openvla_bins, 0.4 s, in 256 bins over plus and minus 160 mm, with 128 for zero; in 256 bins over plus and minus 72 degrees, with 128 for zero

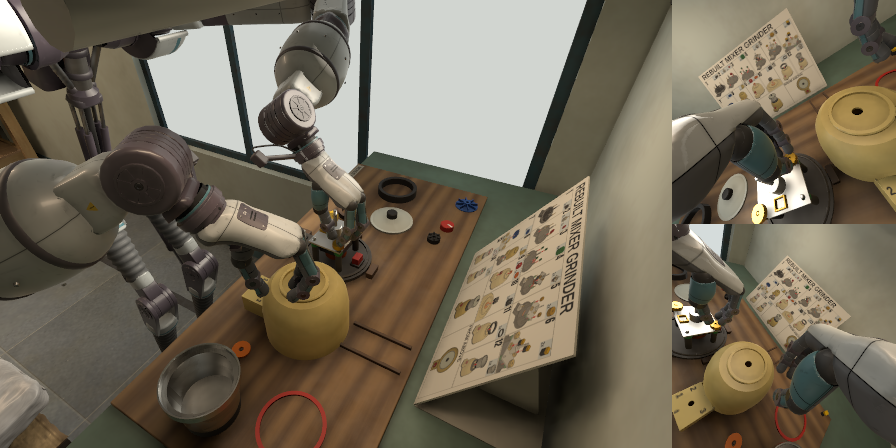R -90 96 577, 2 78 62, 100 -2 -1, 27, tips 22 34 153, 33 82 155, 9 82 155. L 4 20 778, 1 79 62, -89 -27 36, 7, tips 21 -45 153, 34 -70 154, 9 -74 156. Base. Camera 629, -2 -78 -62

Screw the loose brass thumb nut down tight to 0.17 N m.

128 128 128 128 128 128 60 128 128 128 128 128 128 128 128 128 128 128 127 127 73 83 13 128 128 128 128 128 128 128 128 128 128 128 128
